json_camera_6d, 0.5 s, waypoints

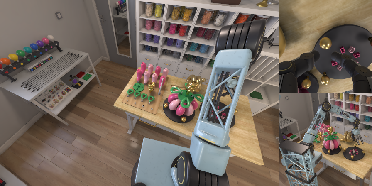R 671 -2 898, 0 68 74, 67 55 -51, 24, tips 0 -25 176, 30 124 157, 0 23 178, -30 125 157. Base. Camera 849, 0 -61 -79
{"arm": {"position": [0.671, -0.002, 0.898], "rotation": [0.744, -0.491, 0.452, 0.668, 0.547, -0.505], "gripper": 0.024, "thumb": [0.000, -0.025, 0.176], "index": [0.030, 0.124, 0.157], "middle": [0.000, 0.023, 0.178], "ring": [-0.030, 0.125, 0.157]}, "base": [0.000, 0.000, 0.000]}

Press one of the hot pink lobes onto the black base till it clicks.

{"arm": {"position": [0.588, -0.103, 0.836], "rotation": [0.311, -0.723, 0.617, 0.950, 0.211, -0.232], "gripper": 0.025, "thumb": [0.000, -0.025, 0.176], "index": [0.030, 0.125, 0.157], "middle": [0.000, 0.023, 0.178], "ring": [-0.030, 0.125, 0.157]}, "base": [0.000, 0.000, 0.001]}
